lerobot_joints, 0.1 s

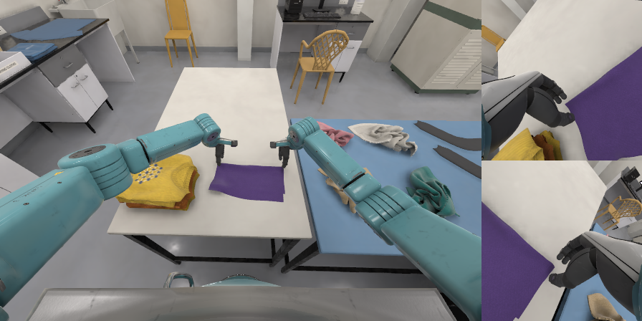R joints 45 16 -41 68 24 -74 32, 563 -172 872, -24 1 -97, 97 -4 -24, 34, tips 15 22 124, 21 71 125, 4 72 125. L joints 66 12 -82 56 48 -61 50, 574 86 872, -24 1 -97, -97 3 24, 34, tips 15 -22 125, 21 -72 126, 4 -72 125. Torso joints 398. Base. Head 0 52. Camera 115 0 1447, 62 0 -79, 0 -100 0
{"right_j1.pos": 45.1, "right_j2.pos": 15.8, "right_j3.pos": -40.7, "right_j4.pos": 68.0, "right_j5.pos": 23.9, "right_j6.pos": -74.3, "right_j7.pos": 32.2, "right_grip.pos": 36, "right_thumb_x.pos": 14.8, "right_thumb_y.pos": 22.2, "right_thumb_z.pos": 124.4, "right_index_x.pos": 20.9, "right_index_y.pos": 71.1, "right_index_z.pos": 125.4, "right_middle_x.pos": 4.0, "right_middle_y.pos": 71.9, "right_middle_z.pos": 125.3, "left_j1.pos": 66.0, "left_j2.pos": 11.8, "left_j3.pos": -81.7, "left_j4.pos": 55.8, "left_j5.pos": 48.3, "left_j6.pos": -60.6, "left_j7.pos": 49.5, "left_grip.pos": 36, "left_thumb_x.pos": 14.9, "left_thumb_y.pos": -22.5, "left_thumb_z.pos": 124.8, "left_index_x.pos": 20.7, "left_index_y.pos": -71.8, "left_index_z.pos": 125.7, "left_middle_x.pos": 4.0, "left_middle_y.pos": -71.6, "left_middle_z.pos": 125.4, "t1.pos": 397.9, "forward.pos": 0.0, "left.pos": 0.0, "turn_left.pos": 0.0, "pan.pos": 0.0, "tilt.pos": 51.9}

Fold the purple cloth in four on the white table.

{"right_j1.pos": 43.0, "right_j2.pos": 17.7, "right_j3.pos": -40.5, "right_j4.pos": 74.2, "right_j5.pos": 22.7, "right_j6.pos": -76.0, "right_j7.pos": 34.4, "right_grip.pos": 36, "right_thumb_x.pos": 15.0, "right_thumb_y.pos": 21.5, "right_thumb_z.pos": 124.7, "right_index_x.pos": 21.5, "right_index_y.pos": 71.1, "right_index_z.pos": 124.9, "right_middle_x.pos": 4.5, "right_middle_y.pos": 72.2, "right_middle_z.pos": 125.7, "left_j1.pos": 65.9, "left_j2.pos": 15.0, "left_j3.pos": -82.2, "left_j4.pos": 63.8, "left_j5.pos": 45.3, "left_j6.pos": -62.6, "left_j7.pos": 54.4, "left_grip.pos": 36, "left_thumb_x.pos": 14.8, "left_thumb_y.pos": -22.6, "left_thumb_z.pos": 124.8, "left_index_x.pos": 20.6, "left_index_y.pos": -71.7, "left_index_z.pos": 125.8, "left_middle_x.pos": 4.0, "left_middle_y.pos": -71.5, "left_middle_z.pos": 125.4, "t1.pos": 397.8, "forward.pos": 0.0, "left.pos": 0.1, "turn_left.pos": 0.0, "pan.pos": -0.1, "tilt.pos": 51.9}
